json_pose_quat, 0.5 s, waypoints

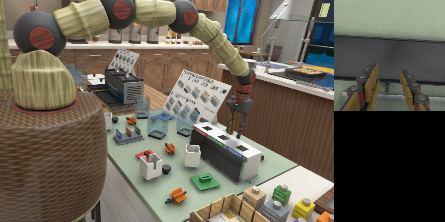R 792 -229 845, 0 0 -100, -7 -100 0, 35. Base. Camera -195 -728 1337, 67 65 -36, 72 -69 8
{"arm": {"position": [0.792, -0.229, 0.845], "rotation": [0.000, -0.999, 0.036, 0.002], "gripper": 0.035}, "base": [0.000, 0.000, 0.000]}

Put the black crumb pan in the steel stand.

{"arm": {"position": [0.806, -0.188, 0.836], "rotation": [0.001, -0.931, -0.365, 0.004], "gripper": 0.096}}
